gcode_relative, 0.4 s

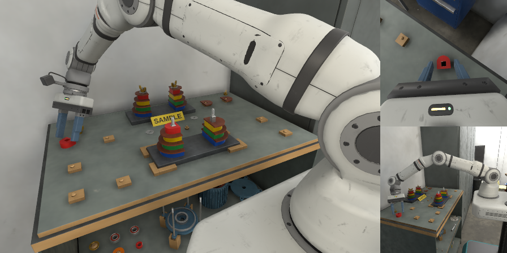R 661 337 41, -31 39 -87, 79 61 -1, 52. Base. Camera -33 296 372, 78 -42 -46, -48 -88 -1

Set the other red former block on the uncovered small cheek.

G91 G1 X0.5 Y0.0 Z-10.5 A0.0 B-0.1 C0.2 S51.9
